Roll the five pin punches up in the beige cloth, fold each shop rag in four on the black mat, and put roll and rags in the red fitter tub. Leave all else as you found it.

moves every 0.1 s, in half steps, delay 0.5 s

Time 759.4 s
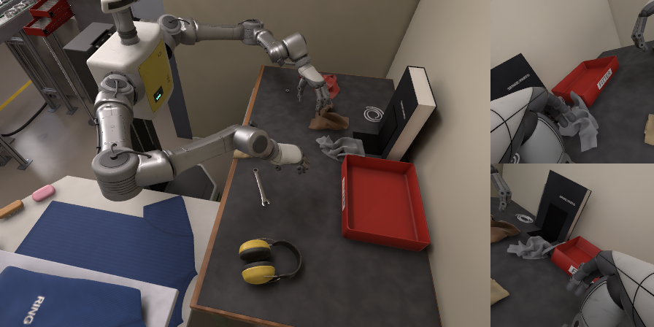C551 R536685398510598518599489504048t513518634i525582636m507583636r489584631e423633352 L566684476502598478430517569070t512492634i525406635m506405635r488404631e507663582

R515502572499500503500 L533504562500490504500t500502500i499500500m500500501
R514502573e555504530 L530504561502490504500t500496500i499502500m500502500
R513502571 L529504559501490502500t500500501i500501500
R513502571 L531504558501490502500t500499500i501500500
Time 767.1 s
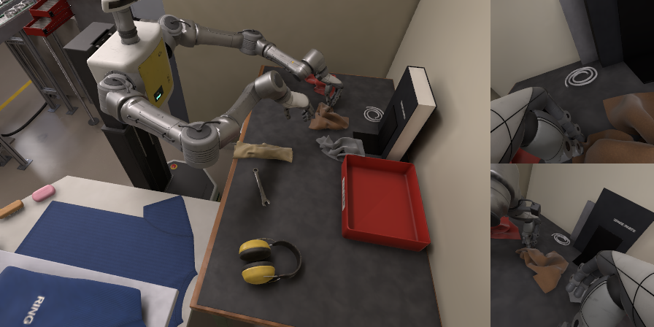C551 R551690464507598518600492505044t514521634i525581636m507581635r489582631e467642382 L602716514502598479400500490000t517457635i527447635m507448636r489448632e505674580

L495478504496502500500t503475489
L494472507493504499500t503475490
L495466509491504500500t503475490e500482515
L494466507491504500500t503475490e501482513
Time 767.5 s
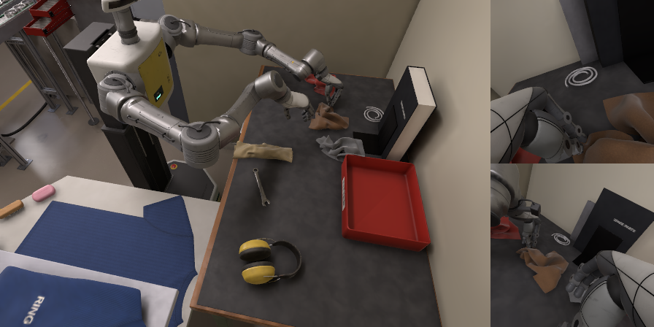C551 R551690464507598518600492505044t514521634i525581636m507581635r489582631e467642382 L602716514502598479400500490000t517456635i529449635m506448636r489448632e506674580

L494466507493504499500t503475490
L494468507494504501500t503475490
L494468507494506501500t503475490
L494466507493506499500t503475490
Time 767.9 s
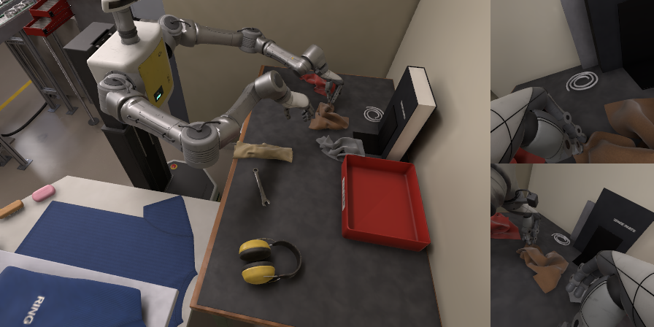C551 R551690465507598518600492505044t514521634i525581636m507581635r489582631e467642382 L601711515502597475400500493000t517456635i528449635m506448636r489448632e505672583

L495472504493504499500t503475490
L495478504494502501500t503475490
L497486503t503475490
Lt503475489
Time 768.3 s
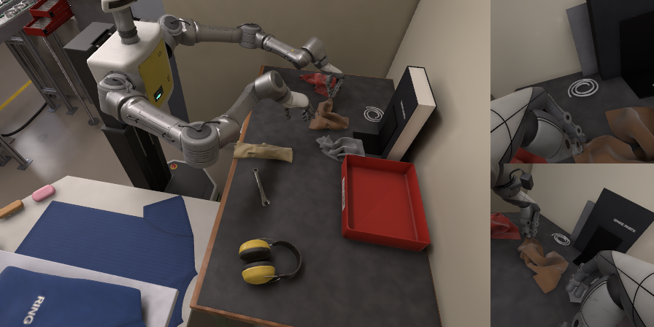C551 R551690464507598518600492505044t514521634i525581636m507581635r489582631e467642382 L601704517501595470400500496000t517456635i528448635m506448636r489448632e505669587

Lt503475489
Lt503475489
Lt503475490
Lt503475490
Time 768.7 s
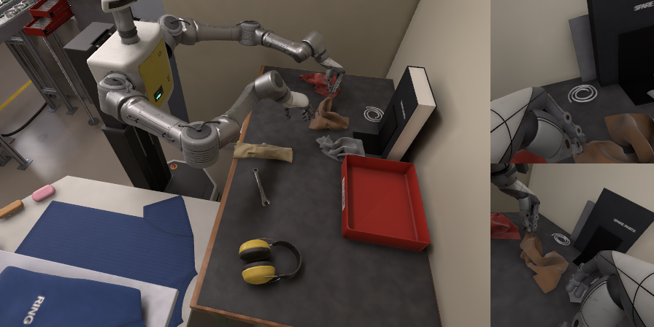C551 R551690465507598518600492505044t514521634i525581636m507581635r489582631e467642382 L600700518500594466400500498000t517456635i528448635m506448636r489448632e504668589

Lt503475490
Lt503475490
Lt503475490
Lt503475490
Lt503475490
Lt503475489
Lt503475489
Lt503475490
Lt503475490
Lt503475490
Lt503475490
Lt503475490
Lt503475490
Lt503475489
Lt503475489
Lt503475489
Lt503475490
Lt503475490
Lt503475490
Lt503475490
Lt503475490
Lt503475490
Lt503475490
Lt503475489
Lt503475489
Lt503475489
Lt503475490
Lt503475490
Lt503475490
Lt503475490
Lt503475490
Lt503475490
Lt503475490
Lt503475489
Lt503475489
Lt503475489
Lt503475490
Lt503475490
Lt503475490
Lt503475490
Lt503475490
Lt503475490
Lt503475490
Lt503475489
Lt503475489
Lt503475490
Lt503475490
Lt503475490
Lt503475490
Lt503475490
L495490498499502498500t503475490
L489478496497502497500t503475489
L486464493491502495500t503475489
L482454490489502494500t503475489
L482448490489504494500t503475490
L482446490489504494500t503475490
L482446489489504494500t503475490
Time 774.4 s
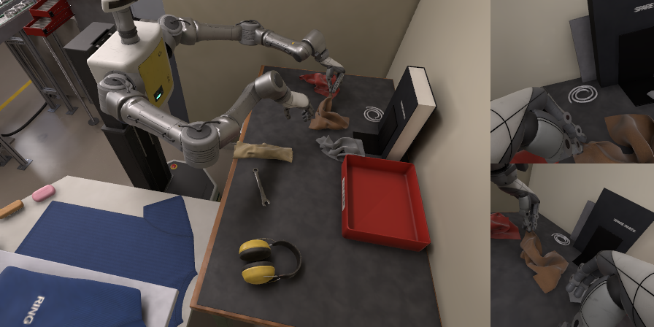C551 R551690465507598518600492505044t514521634i525581636m507581635r489582631e467642382 L600698517501594465400500499000t517456635i528448635m506448636r489448632e504668590

L482446489488504492500t503475490
L482446489486504493500t503475490
L480448489486504493500t503475489e497488512
L478448490486504493500t503475489e497490512
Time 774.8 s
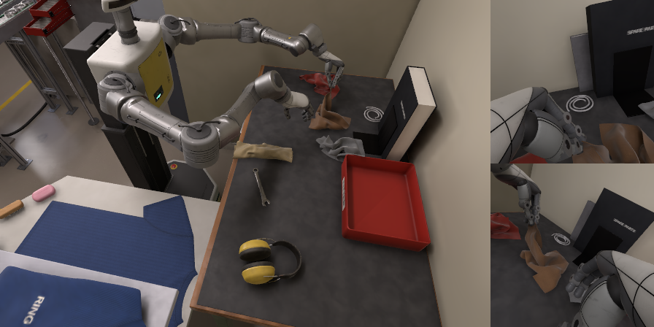C551 R551690465507598518600492505044t514521634i525581636m507581635r489582631e467642382 L597688515504591458400505501000t517456635i528449635m506448636r489448632e502666594

L478448490489502494500t503475489
L478448490489502496500t503475490
L475448489489502494500t503475490
L473450490488502492500t503475490
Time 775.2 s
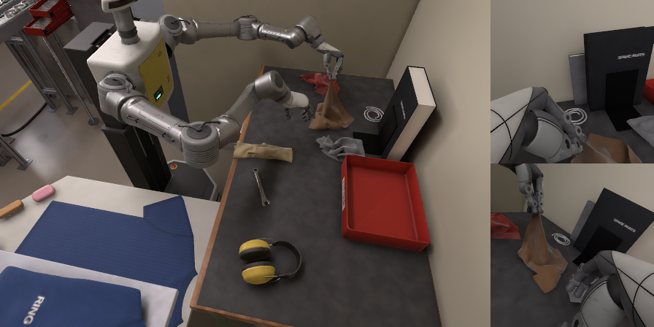C551 R551690465507598518600492505044t514521634i525581636m507581635r489582631e467642382 L594677513507586449401510503000t517456635i528449635m506448636r489448632e501665597

L473450493487500495500t503475490
L477456493489500496500t503475490
L481468493491502495500t503475489
L489480494t503475489
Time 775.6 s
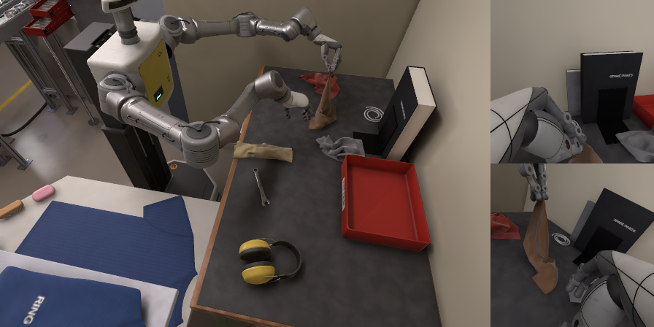C551 R551690465507598518600492505044t514521634i525581636m507581635r489582631e467642382 L590666510510581442401515503000t517456635i528449635m506448636r489448632e500663600

Lt503475489
Lt503475490
Lt503475490
Lt503475490
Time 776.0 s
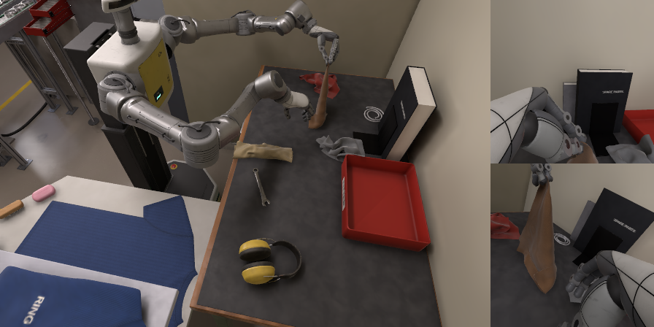C551 R551690465507598518600492505044t514521634i525581636m507581635r489582631e467642382 L585656509513575435402519502000t517456635i528449635m506448636r489448632e499663602

Lt503475490
Lt503475490
Lt503475489
Lt503475489
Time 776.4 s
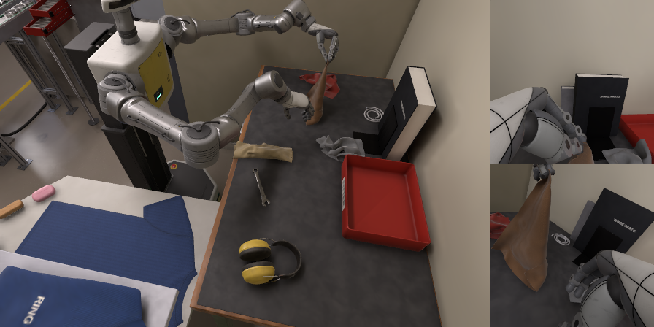C551 R551690465507598518600492505044t514521634i525581636m507581635r489582631e467642382 L584655508513574434402520503000t517456635i528449635m506448636r489448632e499663602

Lt503475489
Lt503475490
Lt503475490
Lt503475490
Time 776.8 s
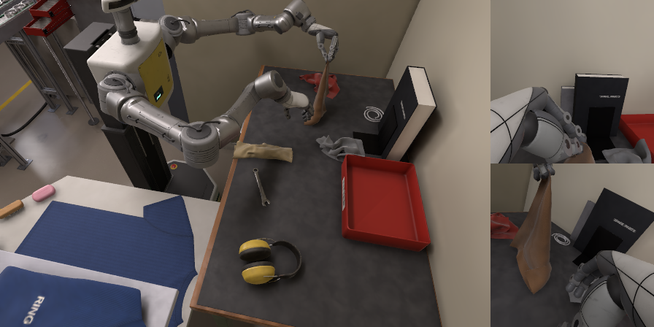C551 R551690465507598518600492505044t514521634i525581636m507581635r489582631e467642382 L584655508513574434402520503000t517456635i528449635m506448636r489448632e499663602

Lt503475490
Lt503475490
Lt503475489
Lt503475489
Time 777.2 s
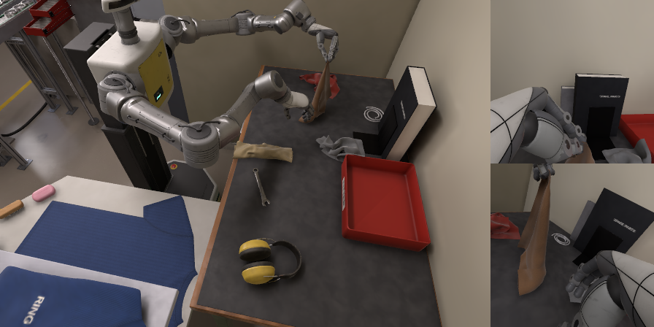C551 R551690465507598518600492505044t514521634i525581636m507581635r489582631e467642382 L584655508513574434402520503000t517456635i528449635m506448636r489448632e499663602

Lt503475489
Lt503475490
Lt503475490
Lt503475490
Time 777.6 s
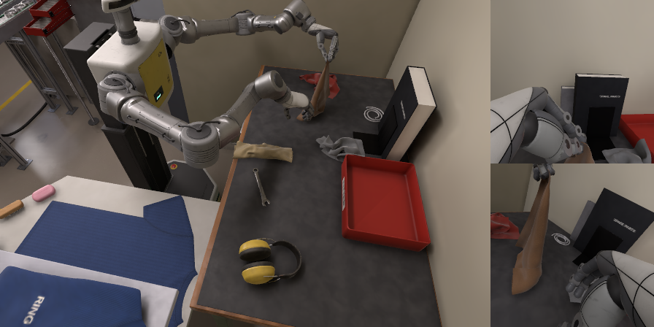C551 R551690465507598518600492505044t514521634i525581636m507581635r489582631e467642382 L584655508513574434402520503000t517456635i528449635m506448636r489448632e499663602

Lt503475490
Lt503475489
Lt503475489
Lt503475489
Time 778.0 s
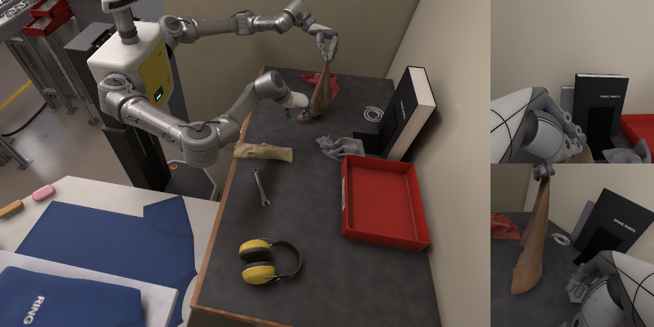C551 R551690465507598518600492505044t514521634i525581636m507581635r489582631e467642382 L584655508513574434402520503000t517456635i528449635m506448636r489448632e499663602

Lt503475490
Lt503475490
Lt503475490
Lt503475490
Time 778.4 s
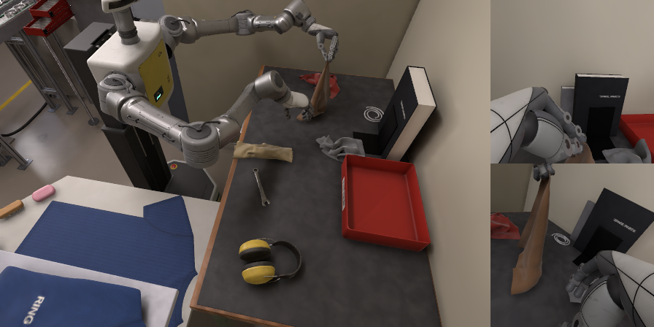C551 R551690465507598518600492505044t514521634i525581636m507581635r489582631e467642382 L584655508513574434402520503000t517456635i528449635m506448636r489448632e499663602

Lt503475490
Lt503475489
Lt503475489
Lt503475489
Lt503475490
Lt503475490
Lt503475490
Lt503475490
Lt503475489
Lt503475489
Lt503475489
Lt503475490
Lt503475490
Lt503475490
Lt503475490
Lt503475490
Lt503475489
Lt503475489
Lt503475489
Lt503475490
Lt503475490
Lt503475490
Lt503475490
Lt503475489
Lt503475489
Lt503475489
Lt503475490
Lt503475490
Lt503475490
Lt503475490
Lt503475490
Lt503475489
Lt503475489
Lt503475489
Lt503475490
Lt503475490
Lt503475490
Lt503475490
Lt503475489
Lt503475489
Lt503475489
Lt503475490
Lt503475490
Lt503475490
Lt503475490
Lt503475489
Lt503475489
Lt503475489
Lt503475490
Lt503475490
Lt503475490
Lt503475490
Lt503475490
Lt503475489
Lt503475489
Lt503475489
Lt503475490
Lt503475490
Lt503475490
Lt503475490
Lt503475489
Lt503475489
Lt503475489
Lt503475490
Lt503475490
Lt503475490
Lt503475490
Lt503475489
Lt503475489
Lt503475489
Lt503475490
Lt503475490
Lt503475490
Lt503475490
Lt503475489
Lt503475489
Lt503475489
Lt503475490
Lt503475490
Lt503475490
Lt503475490
Lt503475489
Lt503475489
Lt503475489
Lt503475490
Lt503475490
Lt503475490
Lt503475490
Lt503475489
Lt503475489
Lt503475489
Lt503475490
Lt503475490
Lt503475490
Lt503475490
Lt503475489
Lt503475489
Lt503475489
Lt503475490
Lt503475490
Lt503475490
Lt503475490
Lt503475489
Lt503475489
Lt503475489
Lt503475490
Lt503475490
Lt503475490
Lt503475490
Lt503475489
Lt503475489
Lt503475489
Lt503475490
Lt503475490
Lt503475490
Lt503475490
Lt503475489
Lt503475489
Lt503475489
Lt503475490
Lt503475490
Lt503475490
Lt503475490
Lt503475489
Lt503475489
Lt503475489
Lt503475490
Lt503475490
Lt503475490
Lt503475490
Lt503475489
Lt503475489
Lt503475489
Lt503475490
Lt503475490
Lt503475490
Lt503475490
Lt503475489
Lt503475489
Lt503475489
Lt503475490
Rt500499500i500501500m500501500 Lt503475490
R497498497502500499500t499496500i500504500m500504500r500503500 L496492500500502500500t503475490
R495498494504500500500t499492500i500508500m500507500r500507500 L495486498500506500500t503475490
R491496489507498501500 L493478499503510501500t503475489
R489496485508498503500 L492470497504514500500t503475489
R487496482511498504500 L490464498505520502500t503475489
R486496478515498504500 L490458498507524501500t503475490
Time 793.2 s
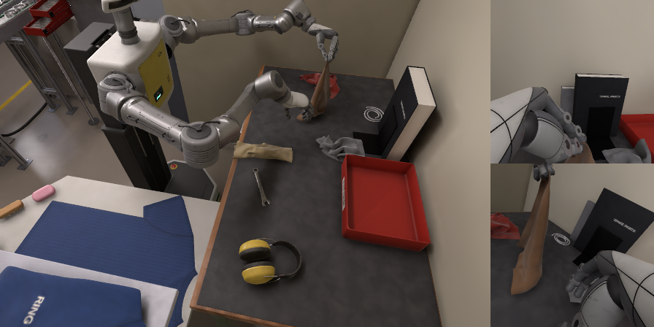C551 R551690465507598518600492505045t514520634i525581636m507582635r489582631e467643382 L584655508513574434402520503000t517456635i528449635m506448636r489448632e499663602

R485496476515496504500 L488454497507524501500t503475490
R485498476515496504500 L483454497507524501500t503475490
R486496478515498504500 L478456495507526501500t503475490
R486494478515498504500 L473460493508526503500t503475489
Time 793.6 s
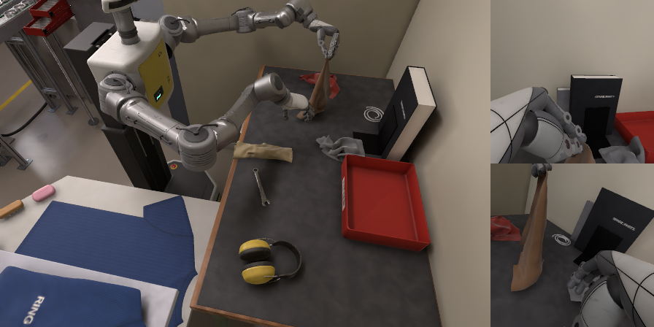C551 R549690463506597523600493505059t512513634i525589636m507588635r489589631e464643378 L583650508507576435403519512000t517456635i528449635m506448636r489448632e500657602

R485496476516496506500e477500478 L471468494505526502500t503475489
R486498478518496505500e477500480 L475478494502526499500t503475489
R486496480515498504500 L480486494500526496500t503476489
R487498482515498504500 L480490496500526496500t503476489
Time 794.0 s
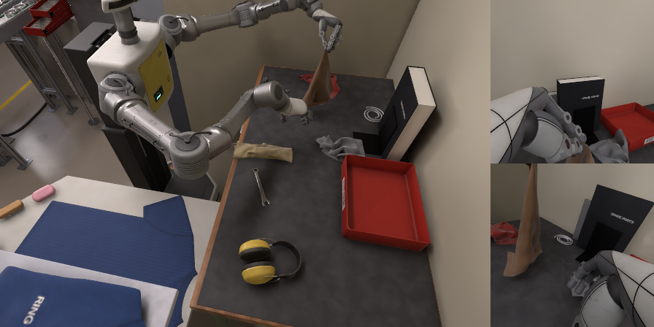C551 R547689458502594534600495507059t512513634i525589636m507588635r489589631e458645372 L580641508494579439406517530000t517456635i528449635m506448636r489448632e502649599

R486498484515496504500 L480492496500524496500t503476490
R487498486515496504500 L480492496500524496500t503476490
R489498485515498504500 L480490494499526494500t503476490
R490500487517498503500 L479492492500526496500t503476490
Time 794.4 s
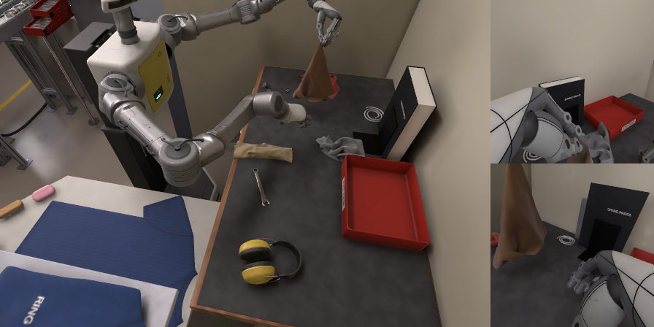C551 R543688453497589546600498509059t512513634i525589636m507588635r489589631e452645367 L574635506482581444416516551000t518455635i528449635m506447636r489448632e503646596

R491500489517498503500 L477494493500526496500t503476490
R491500491517498503500 L475494494500526496500t503476490
R492498493514498502500 L473494495500526496500t503476490
R490500493514498502500 L473494493500526496500t503476490
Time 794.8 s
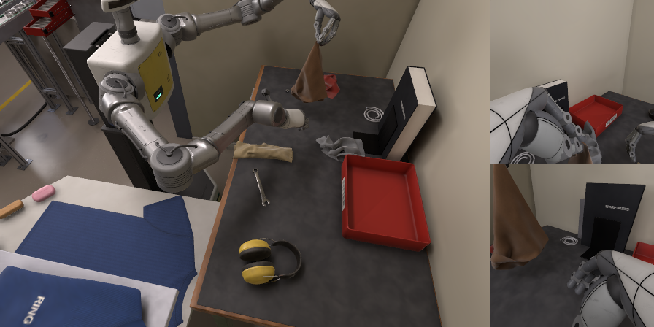C551 R541688451494584555599500511059t512513634i525589636m507588635r489589631e448646364 L570634506475581448426519564000t518455635i528449635m506447636r489448632e505645593

R491500495516498501500 L472494491500526496500t503476490
R493500494516498501500 L473496493500526496500t503476490
R493502494517500503500 L473496493500526496500t503476490
R493500494517500503500 L473496493502526495500t503476490e506488475
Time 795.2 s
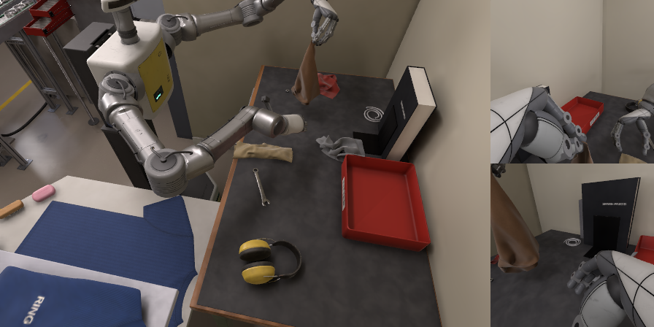C551 R540688449491576564599501513059t512513634i525589636m507588635r489589631e445648361 L566633504469583453440521577000t518455635i528449635m506447636r489448632e506645590

R492502497514498502500e497516499 L473494493502526495500t503476490
R493500499514498502500 L470492492500526496500t503476490
R493500499516498501500 L470494492498526496500t503476490
R492504497517498503500 L473496493500526496500t503476490
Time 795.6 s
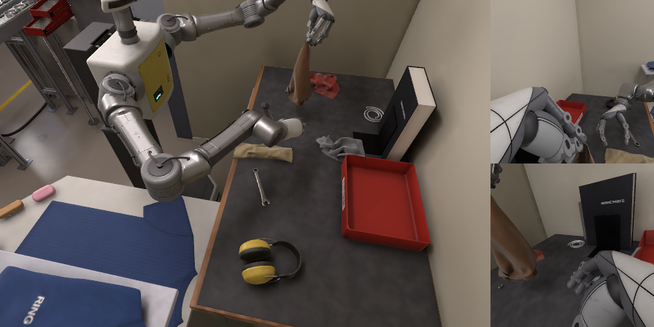C551 R539688448489568573599500514059t512513634i525589636m507588635r489589631e442652360 L560633503463584460457523587000t518455635i528448635m506447636r489448632e508644585

R493502499517498503500 L473496493500526496500t503476490
R493502499516498501500 L470496492500526496500t503476490
R495502498514498502500 L470496492500526496500t503476490
R493502499515498504500 L471494494500526496500t503476490
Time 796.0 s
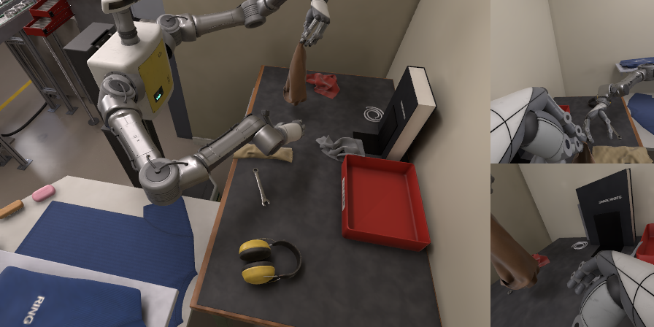C551 R537688447487559580599501515059t512513634i525589636m507588635r489589631e441656359 L554632501459585468476524594000t518455634i528448635m506447636r489448632e509642581

R493502499517498503500 L471494494500526496500t503476490
R495502498516498501500 L471496494500526496500t503476490
R494502501514498502500 L473496493500524496500t503476490
R494500501512500501500 L478496495500520496500t503476490
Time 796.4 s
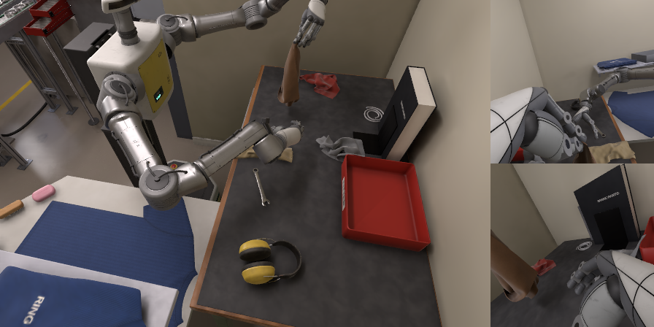C551 R536689447485548586599500517059t512513634i525589636m507588635r489589631e439663359 L548632500457587476495525597000t518455635i528448635m506447636r489448632e510641576

R496498500509500500500 L480496496500516496500t503476490e504484480
R496500500507500501500 L486496498501512497500t503476490e500482487
L491498500t503476490e499488494
Lt503477490e501498493
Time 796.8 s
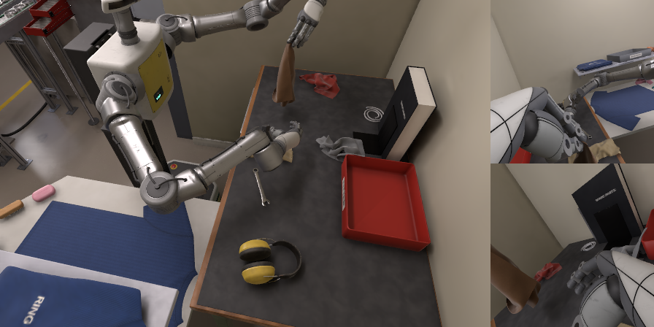C551 R535689447483537591598501518059t512513634i525589636m507588635r489589631e438670360 L542631498456588484515525596000t518455635i528448635m506447636r489448632e511640571

L497498503t503477490
Lt503477490
Lt503476490
Lt503476490
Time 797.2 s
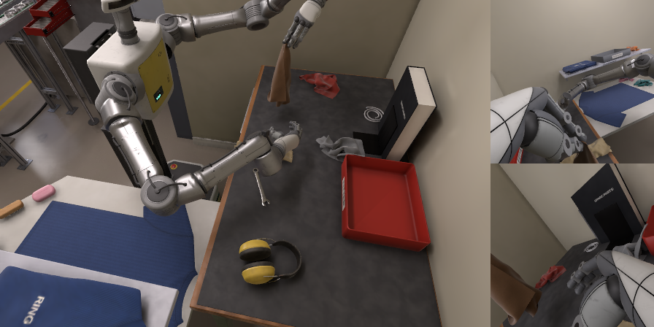C551 R535689446483531593598500518059t512513634i525589636m507588635r489589631e437674360 L539631497457590489526524594000t518455635i528448635m506447636r489448632e511638570

R497496503 Lt503477490
R498496505 L497498503t503477490
Lt503477490
Lt503476490
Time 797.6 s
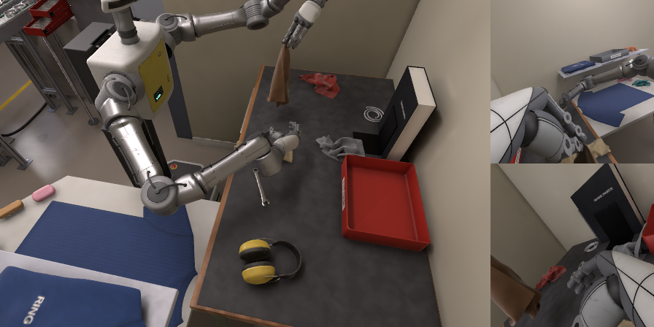C551 R535689446483531593598500518059t512513634i525589636m507588635r489589631e437673360 L539631497457590489526524594000t518455635i528448635m506447636r489448632e511638570

Lt503476490
Lt503477490
Lt503477490
Lt503477490
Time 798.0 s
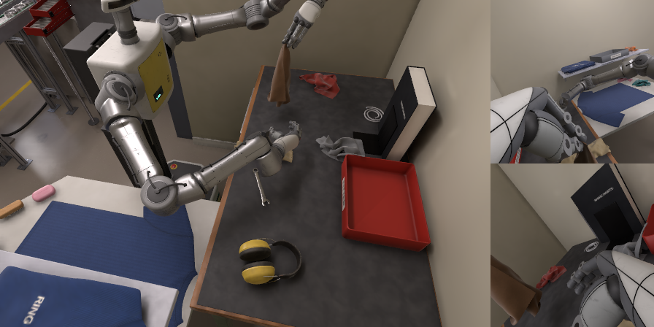C551 R535689447483531593598500518059t512513634i525589636m507588635r489589631e437673360 L539631498457590489526524594000t518455635i528448635m506447636r489448632e511638570

Lt503477490
Lt503477490
Lt503477490
Lt503477490
Lt503477490
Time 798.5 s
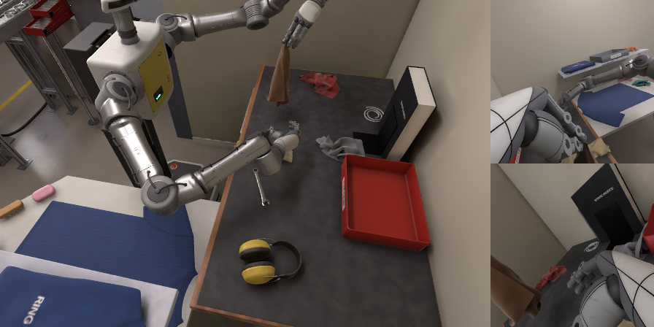C551 R535689447483531593598500518059t512513634i525589636m507588635r489589631e437673360 L539631498457590489526524594000t518455635i528448635m506447636r489448632e511638570

Lt503477490
Lt503477490
Lt503477490
Lt503477490
Lt503477490
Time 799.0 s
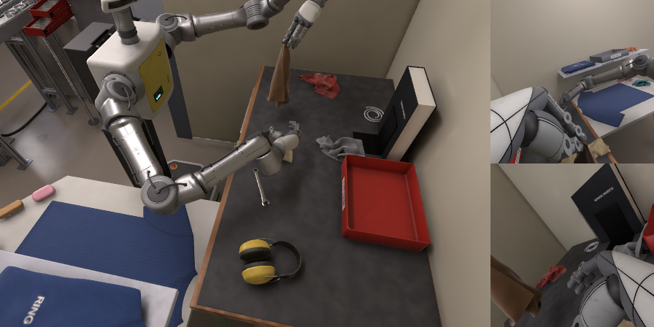C551 R535689447483531593598500518059t512513634i525589636m507588635r489589631e437673360 L539631498457590489526524594000t518455635i528448635m506447636r489448632e511638570

Lt503477490
Lt503477490
Lt503477490
Lt503477490
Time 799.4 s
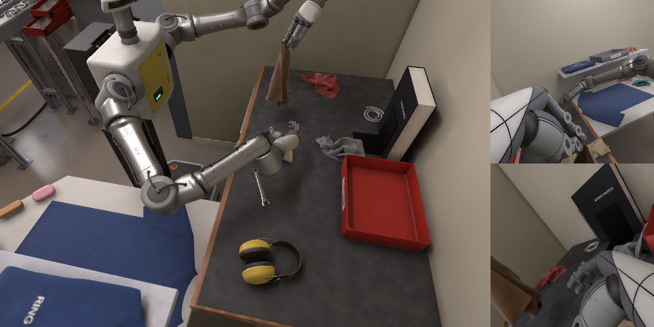C551 R535689447483531593598500518059t512513634i525589636m507588635r489589631e437673360 L539631498457590489526524594000t518455635i528448635m506447636r489448632e511638570

Lt503477490
Lt503477490
Lt503477490
Lt503477490
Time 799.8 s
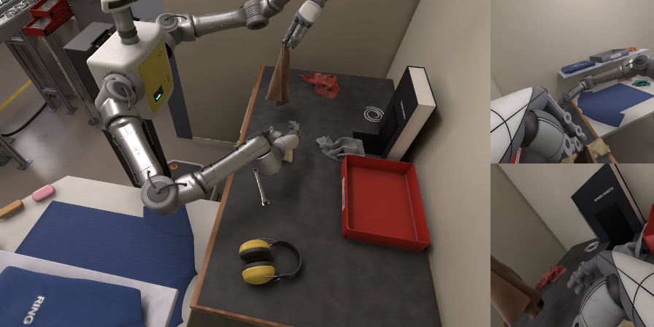C551 R535689447483531593598500518059t512513634i525589636m507588635r489589631e437673360 L539631498457590489526524594000t518455635i528448635m506447636r489448632e511638570

Lt503477490
Lt503477490
Lt503477490
Lt503477490
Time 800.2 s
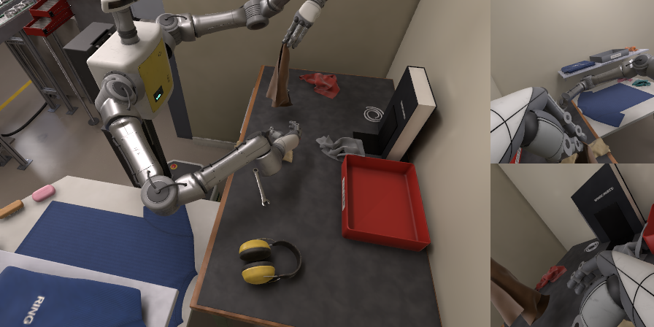C551 R535689447483531593598500518059t512513634i525589636m507588635r489589631e437673360 L539631498457590489526524594000t518455635i528448635m506447636r489448632e511638570

Lt503477490
Lt503477490
Lt503477490
Lt503477490
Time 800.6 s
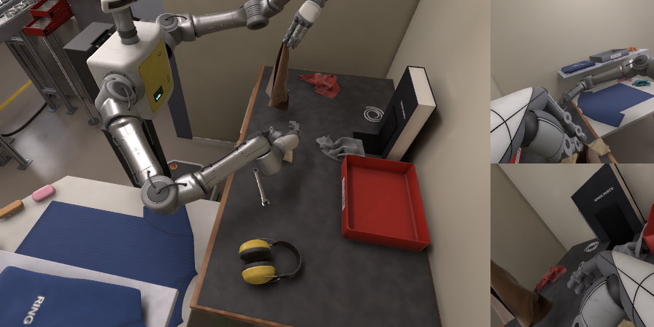C551 R535689447483531593598500518059t512513634i525589636m507588635r489589631e437673360 L539631498457590489526524594000t518455635i528448635m506447636r489448632e511638570

Lt503477490
Lt503477490
Lt503477490
Lt503477490
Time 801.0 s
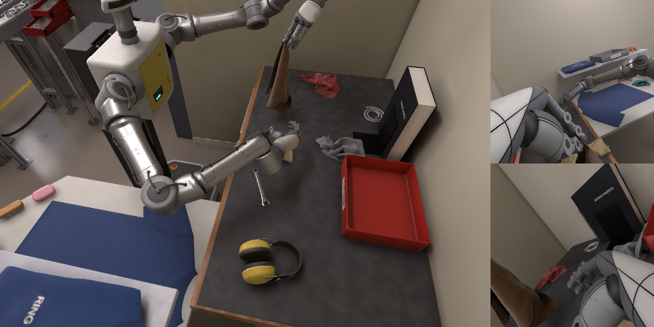C551 R535689447483531593598500518059t512513634i525589636m507588635r489589631e437673360 L539631498457590489526524594000t518455635i528448635m506447636r489448632e511638570

Lt503477490
Lt503477490
Lt503477490
Lt503477490
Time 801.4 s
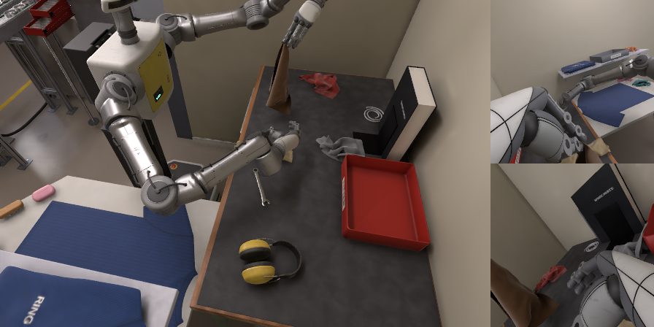C551 R535689447483531593598500518059t512513634i525589636m507588635r489589631e437673360 L539631498457590489526524594000t518455635i528448635m506447636r489448632e511638570

Lt503477490
Lt503477490
Lt503477490
Lt503477490
